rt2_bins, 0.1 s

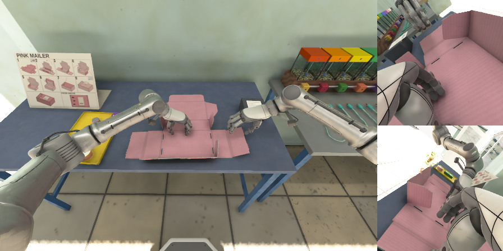R 586 -232 85, 1 24 -97, 1 97 24, 60, tips 13 17 134, 25 93 135, 7 93 135, -11 94 131. L 634 46 19, 1 0 -100, -9 100 0, 52, tips 13 -17 134, 25 -86 136, 7 -86 135, -11 -86 131. Base. Head 0 48. Camera 132 -2 630, 67 0 -74, 0 -100 0

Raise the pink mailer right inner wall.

0 125 124 121 137 129 128 72 128 128 128 128 128 128 128 128 128 128 128 128 128 128 128 128 128 128 163 128 128 128 128 128 128 128 128 128 128 128 128 128 128 128 128 128
